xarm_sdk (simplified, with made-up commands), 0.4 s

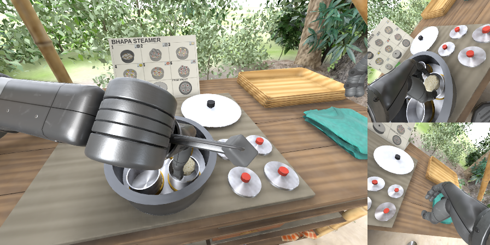R 455 -326 242, -1 0 -100, 100 0 -1, 33, tips 15 23 124, 23 71 125, 7 71 125, -10 40 66, -21 39 59. L 393 21 97, 0 0 -100, -98 21 0, 29, tips 15 -15 125, 15 -75 126, 6 -44 71, -10 -41 64, -21 -40 57. Base. Camera 191 4 381, 77 6 -63, 6 -100 -1
right.set_servo_cartesian([455.3, -325.8, 242.3, -179.5, 0.0, 90.0])
right.set_gripper_position(291)
right.move_thumb(15.0, 23.0, 124.0)
right.move_index(23.4, 70.7, 125.1)
right.move_middle(6.5, 70.9, 124.9)
right.move_ring(-9.7, 40.1, 66.3)
right.move_little(-20.9, 38.8, 59.4)
left.set_servo_cartesian([392.9, 20.9, 96.9, -179.9, 0.0, -102.4])
left.set_gripper_position(260)
left.move_thumb(14.6, -14.9, 124.6)
left.move_index(15.4, -74.8, 125.6)
left.move_middle(6.3, -43.6, 71.4)
left.move_ring(-9.6, -40.9, 63.6)
left.move_little(-21.3, -39.8, 57.5)
base.move(0.0, 0.0, 0.0)

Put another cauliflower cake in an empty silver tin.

right.set_servo_cartesian([455.5, -325.7, 242.1, -179.5, 0.1, 90.0])
right.set_gripper_position(295)
right.move_thumb(15.1, 22.4, 124.1)
right.move_index(23.4, 70.9, 125.2)
right.move_middle(6.5, 71.1, 124.9)
right.move_ring(-9.8, 40.1, 66.5)
right.move_little(-21.5, 38.8, 59.0)
left.set_servo_cartesian([393.0, 20.9, 97.0, -179.9, 0.0, -102.4])
left.set_gripper_position(278)
left.move_thumb(14.6, -13.9, 124.6)
left.move_index(15.4, -75.8, 125.6)
left.move_middle(6.3, -43.7, 71.4)
left.move_ring(-9.7, -41.1, 63.5)
left.move_little(-21.2, -39.8, 57.7)
base.move(0.0, 0.1, 0.0)
